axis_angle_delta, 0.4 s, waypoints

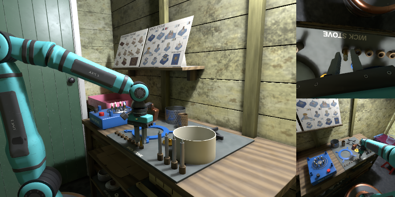R 459 -193 49, 0 0 -100, -34 94 0, 26. Camera 25 -885 391, 56 81 -18, 82 -58 -4

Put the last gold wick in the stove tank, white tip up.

position: 0.1 0.0 -0.1; rotation: -0.35 -0.93 0.12 0.1; gripper: 0.8
